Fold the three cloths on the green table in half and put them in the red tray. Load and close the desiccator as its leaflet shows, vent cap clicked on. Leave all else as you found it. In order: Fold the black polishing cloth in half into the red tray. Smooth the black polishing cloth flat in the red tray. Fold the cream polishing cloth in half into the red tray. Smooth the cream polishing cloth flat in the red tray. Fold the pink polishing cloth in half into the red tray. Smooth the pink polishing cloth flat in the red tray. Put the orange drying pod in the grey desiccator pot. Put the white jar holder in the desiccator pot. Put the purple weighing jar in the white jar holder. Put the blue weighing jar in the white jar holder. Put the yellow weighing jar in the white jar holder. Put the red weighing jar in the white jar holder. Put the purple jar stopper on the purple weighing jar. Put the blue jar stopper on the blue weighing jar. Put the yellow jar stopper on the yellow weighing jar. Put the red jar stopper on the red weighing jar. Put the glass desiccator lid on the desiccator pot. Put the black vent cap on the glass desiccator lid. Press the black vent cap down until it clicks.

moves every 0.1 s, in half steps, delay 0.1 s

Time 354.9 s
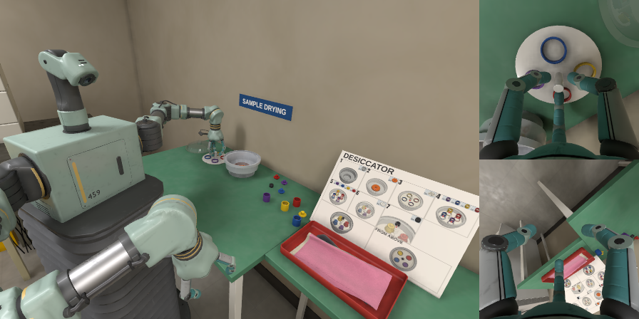C526 R485622345518592535544461581081t500452647i541524647m458524647e418582285 L469646568500600500465500594032t500524646i520488647m479488646e403580544

Lt500496500
Lt500496500i495503500m504502500
Lt500496500i495503500m504502500
Lt500496500i495503500m504502500
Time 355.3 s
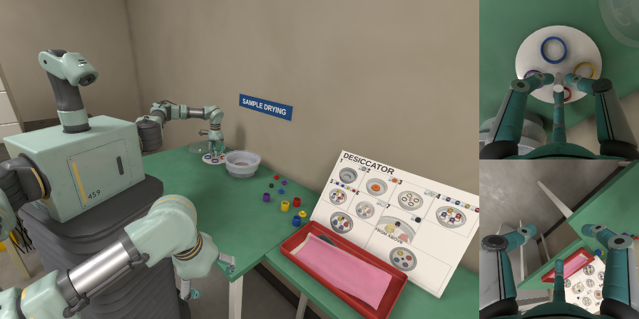C526 R485622345518592535544461581081t500452647i541524647m458524647e418582285 L469646568500600500465500594021t500519646i515491647m483490646e403580544

Lt500496500i495503499m504502500
Lt500496500i499500499m504503500
Lt500496500i500500499m504503500
Lt500501500m502501500
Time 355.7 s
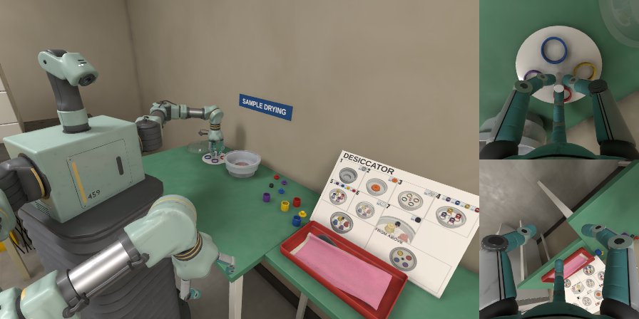C526 R485622345518592535544461581081t500452647i541524647m458524647e418582285 L469646568500600500465500594014t500515647i513492647m487492647e403580544

Lt500496497i490506495m507504496
Lt500491495i484509492m512507493
Lt500489494i483510490m514508491
Lt500490495i485509491
Li485509492
Lm513506492
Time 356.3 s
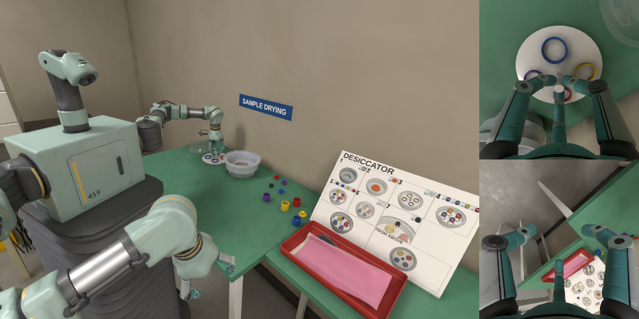C526 R485622345518592535544461581081t500452647i541524647m458524647e418582285 L469646568500600500465500594010t500514646i512493646m489494646e403580544

hold
hold
L497492499
L497488499
L497480499
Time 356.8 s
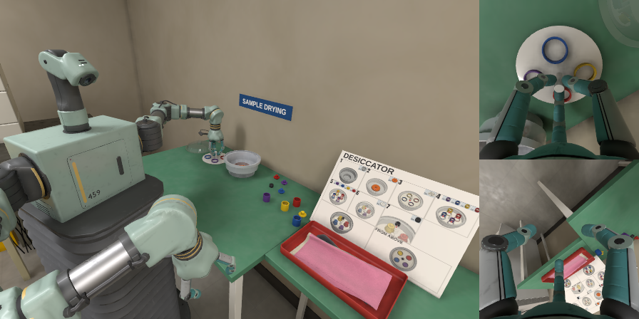C526 R485622345518592535544461581081t500452647i541524647m458524647e418582285 L469646568500600500465500594010t500514646i511494647m489494646e403580544

L497472499
L497462499
L497452499t500488494i483510489m515508491
L496448497t500487494i481511488m517509490
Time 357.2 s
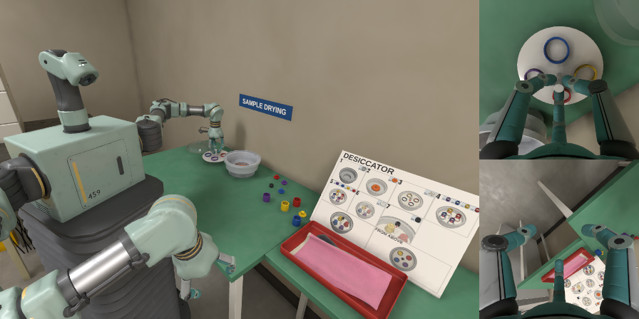C526 R485622345518592535544461581081t500452647i541524647m458524647e418582285 L470642568500600500465500594010t500514646i512494647m489494646e403578544

L497446499t500485493i479512486m518510488
L496448497
L497448499
L497448499500498500500
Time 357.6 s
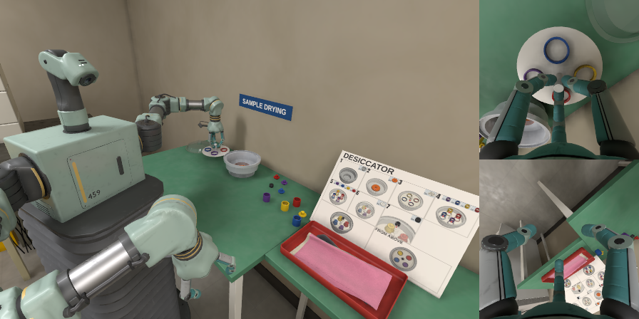C526 R485622345518592535544461581081t500452647i541524647m458524647e418582285 L469633568500600500465500594010t500513646i512494647m489493646e403572544

L499448498e506478499
L499448498
L500448496
L506452490
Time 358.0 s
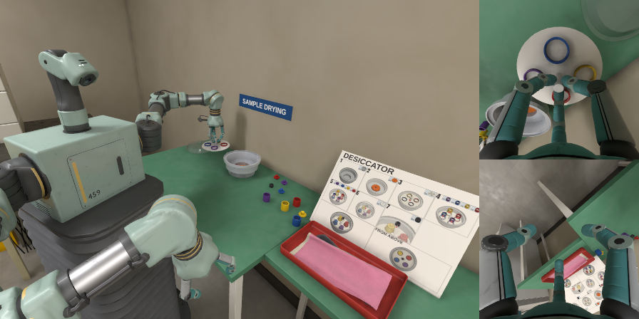C526 R485622345518592535544461581081t500452647i541524647m458524647e418582285 L470624568500600500465500594010t500513646i512494647m489493646e403568543

L515458482
L529472470
L538484461
L542492456
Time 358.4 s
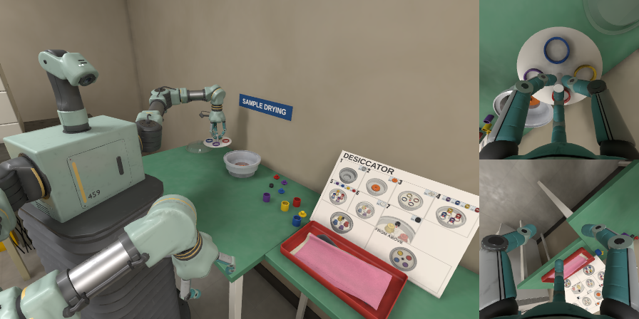C526 R485622345518592535544461581081t500452647i541524647m458524647e418582285 L473618564500600500465500593010t500513646i512494647m489493646e405564543

L544494455
L542494456e540510505
L544496455
L544496455
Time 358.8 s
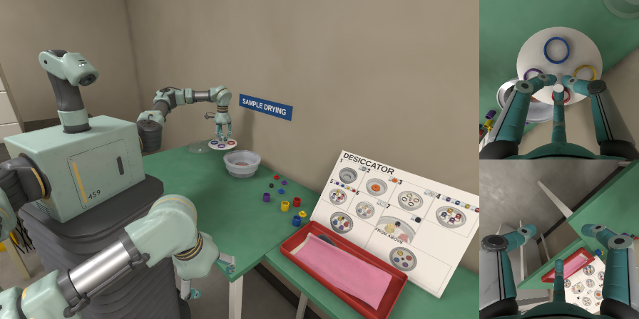C526 R485622345518592535544461581081t500452647i541524647m458524647e418582285 L481618556500600500465500593010t500513646i512494647m489493646e411564544

L544496455
L542494456
L542494456
L544494455
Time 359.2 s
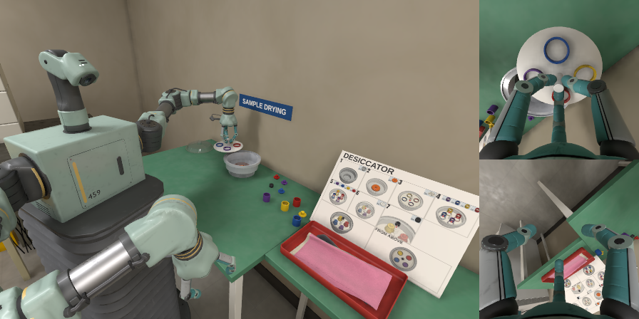C526 R485622345518592535544461581081t500452647i541524647m458524647e418582285 L489618548500600500464500593010t500513646i512494647m489493646e418565544

L544496455
L544494455
L542496456e551514497
L542494456
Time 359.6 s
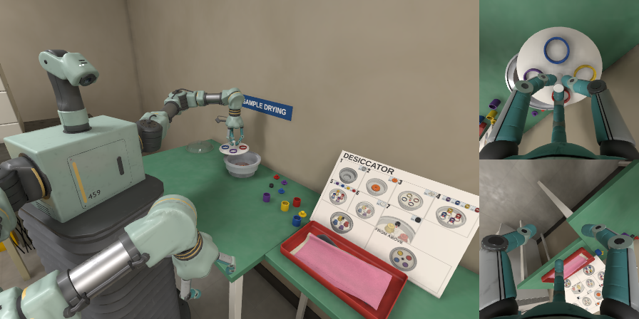C526 R485622345518592535544461581081t500452647i541524647m458524647e418582284 L498618540500600500465500594010t500513646i512494647m489493646e426566544

L542496456
L542496456
L538502461
L527508471
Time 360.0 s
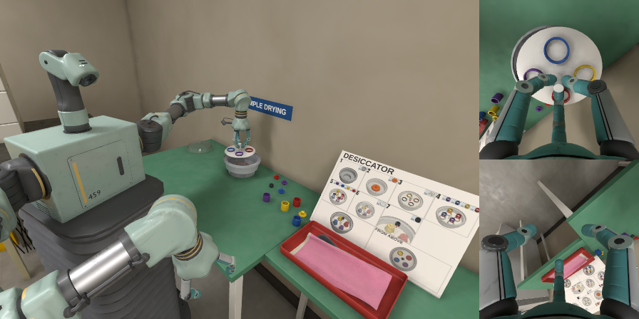C526 R485622345518592535544461581081t500452647i541524647m458524647e418582284 L506618533500600500465500594010t500513646i512494647m489493646e435568543

L514514483
L502514492
L498512497
L497508499
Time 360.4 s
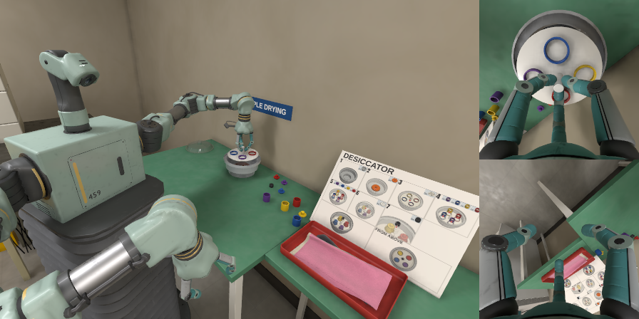C526 R485622345518592535544461581081t500452647i541524647m458524647e418582284 L509621530500600500465500594010t500513646i512494647m489493646e439569542

hold
L497498499
hold
hold
L496496500
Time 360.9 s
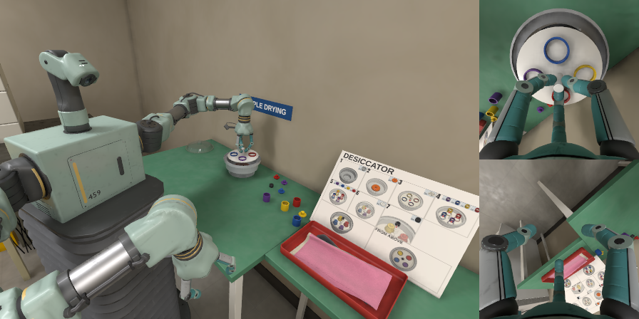C526 R485622345518592535544461581081t500452647i541524647m458524647e418582284 L509623530500600500465500593010t500513646i512494647m489493646e439569542

L496498500
L496502500499500503500
L496504500
L497506499498500505500
L497504499t501486492i478511486m517510489
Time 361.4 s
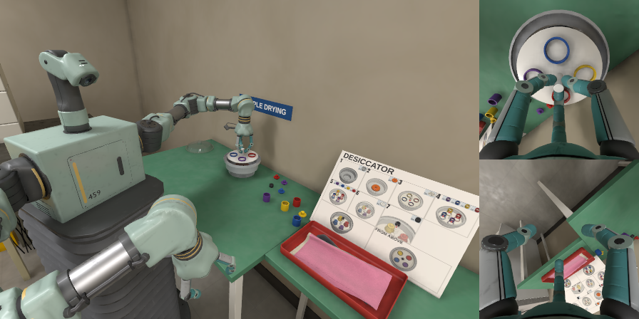C526 R485622345518592535544461581081t500452647i541524647m458524647e418582284 L508624530499600500464500593010t500513646i512494647m489493646e439569542

L497504499498500505500
L496504500
L496504500499500503500
hold
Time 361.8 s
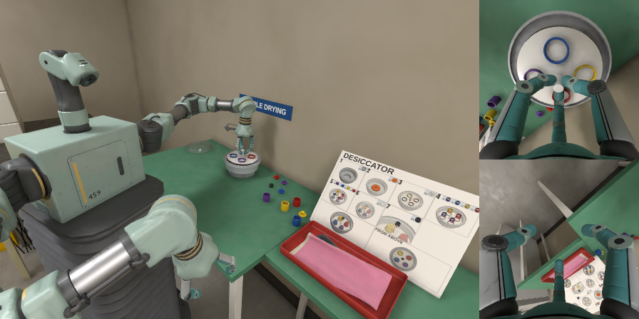C526 R485622345518592535544461581081t500452647i541524647m458524647e418582284 L508626530496600499465499594010t500513646i511493647m489493646e441570541

hold
L496496497
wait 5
L497498499
L497500499
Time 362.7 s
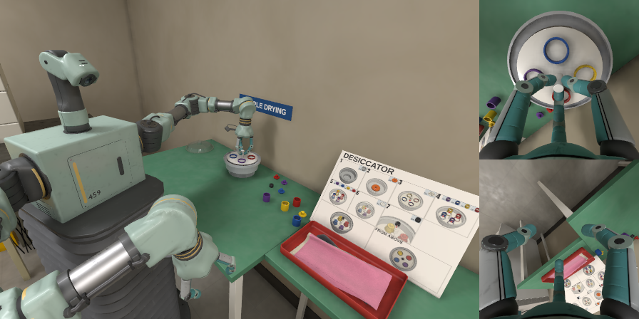C526 R485622345518592535544461581081t500452647i541524647m458524647e418582284 L508626530495600499465499594010t500513646i511493647m489493646e441570541

L497504499
L497506499
L497506499
L497506499
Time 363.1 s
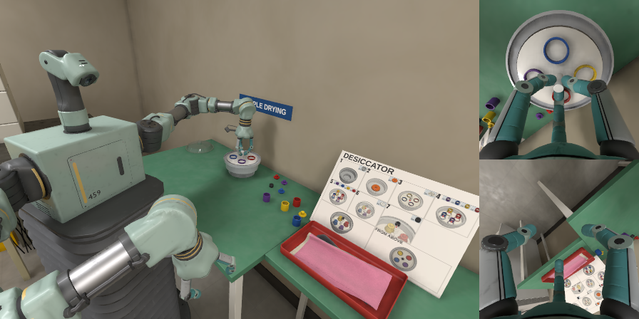C526 R485622345518592535544461581081t500452647i541524647m458524647e418582284 L508628530495600499464499593010t500513646i511493647m489493646e441570541

L496508497
L495508498
L497508499
L497508499500500500500
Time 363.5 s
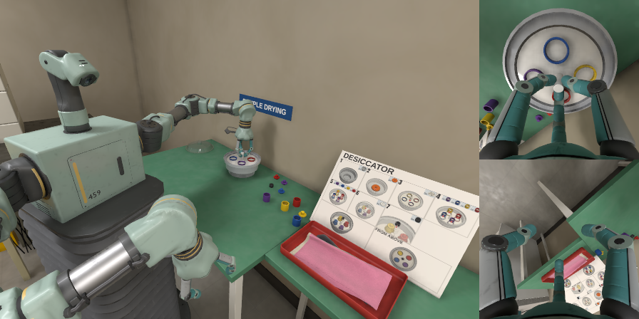C526 R485622345518592535544461581081t500452647i541524647m458524647e418582284 L508630530495600499465499594010t500513646i511493647m489493646e441571542

L497508499
L497508499
L497508499t501486492i478512485
L497508499
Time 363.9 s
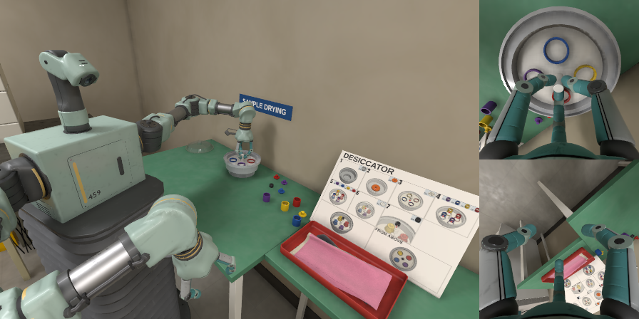C526 R485622345518592535544461581081t500452647i541524647m458524647e418582284 L508632530495600499465499594010t500513646i511493647m489493646e441571542

L496508500
L497508499t501486493
L497508499t501486493
L496508497t501486492
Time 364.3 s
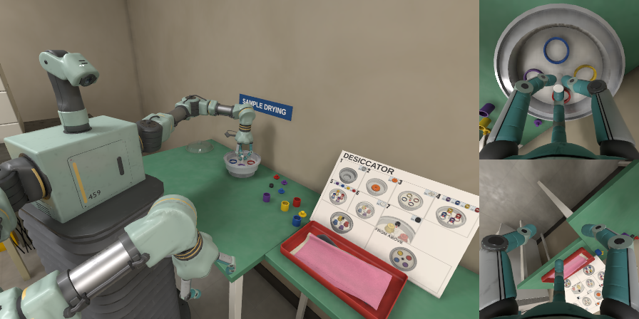C526 R485622345518592535544461581081t500452647i541524647m458524647e418582284 L508635530495600499465499594010t500513646i511493647m489493646e441571542

L496508497t501486492e504512500
L497508499
L497508499
L497506499t501486492
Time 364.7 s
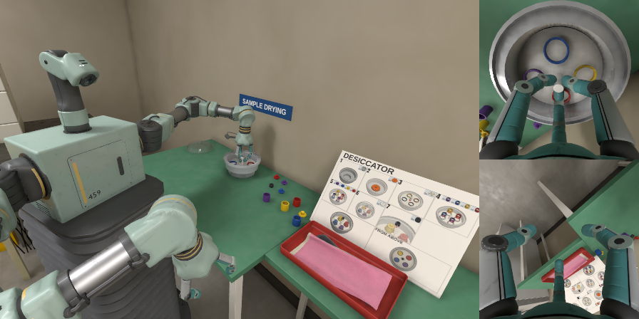C526 R485622345518592535544461581081t500452647i541524647m458524647e418582284 L508637530495600499465499594010t500513646i511493647m489493646e441573542

L497494499t501486492
Lt501486493i479512486
Lt501486493
Lt501486493
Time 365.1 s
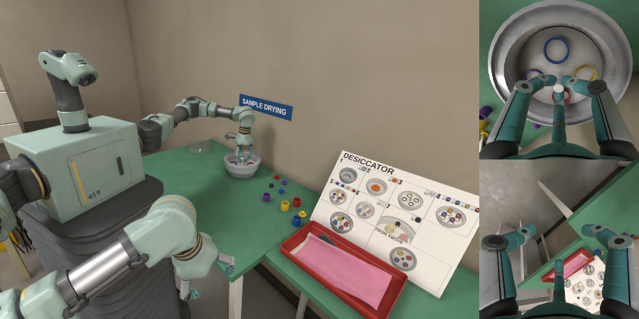C526 R485622345518592535544461581081t500452647i541524647m458524647e418582285 L508637530495600499465499594010t500513646i511494647m489493646e441573542

Lt501486492
Lt501486492
Lt501486492
L497496499t501486492
L497498499t501486492
Lt501486492
Lt501486492
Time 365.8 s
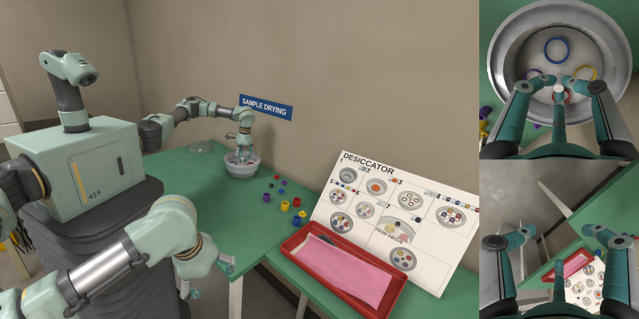C526 R485622345518592535544461581081t500452647i541524647m458524647e418582284 L508637530495600499465499594010t500513646i511494647m489494646e441573542

Lt501486492
Lt501486492
Lt501486492
Lt501496497i489506493m507503496
Lt500505499i504498500m496498500
Lt500505499
Lt500506499i504497500m496497500
L497498499t500506499i504497500m496497500
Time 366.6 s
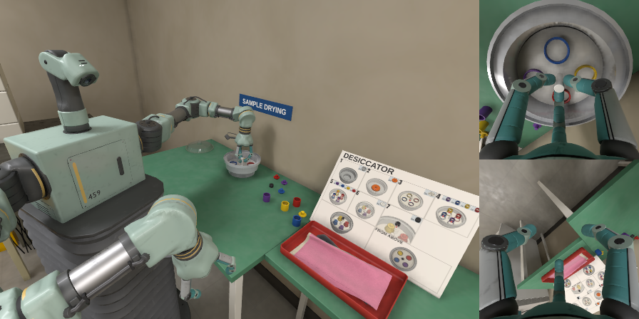C526 R485622345518592535544461581081t500452647i541524647m458524647e418582285 L508637530495600499465499594017t500517644i514492646m486492646e441573542

Lt500510501i506496501m496497499
Lt500512502i507496501m495497499
Lt500513502i507496501m494497500
Li507496501m493496501
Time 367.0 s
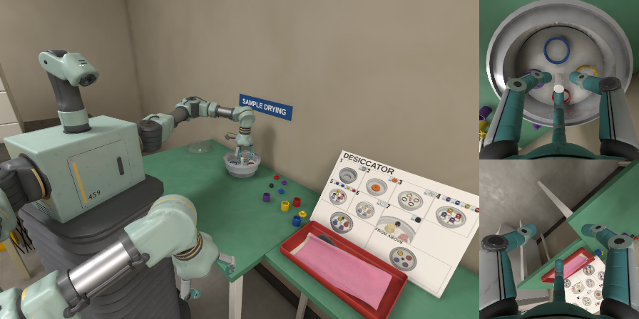C526 R485622345518592535544461581081t500452647i541524647m458524647e418582285 L508638530495600499465499594033t500529646i520488647m482489645e441573542

Lt500505501i507496501m492496502
Li507496501m492496502
Li507496501m492496501
Li507496500m495497500
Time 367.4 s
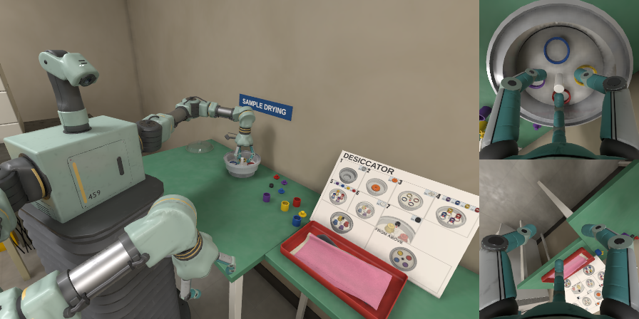C526 R485622345518592535544461581081t500452647i541524647m458524647e418582285 L508638530495600499465499594050t500536647i528484648m473484647e441573542

Li507496500
Li507496500
L496494500i507496500
L496490500i507496499
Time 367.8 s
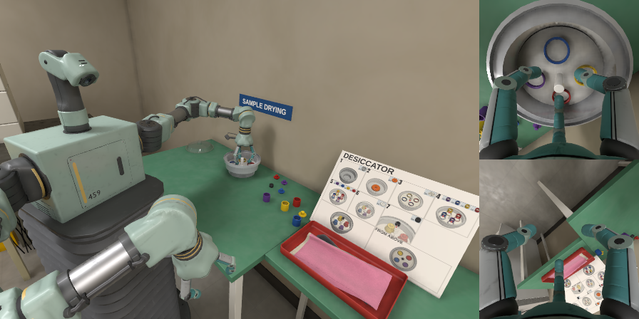C526 R485622345518592535544461581081t500452647i541524647m458524647e418582284 L508638530495600499465499594059t500536647i536479648m469482647e441573542

L497482499i507496499
L497474499i507496499
L497464499i507496499
L497456499i506497499
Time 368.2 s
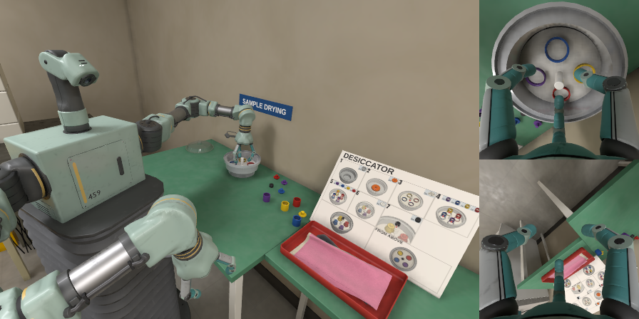C526 R485622345518592535544461581081t500452647i541524647m458524647e418582284 L508635530495600499465499594065t500536647i544475648m469482647e441572542

L499452494
L502452487
L509460467500498500500
L517470445502496499500
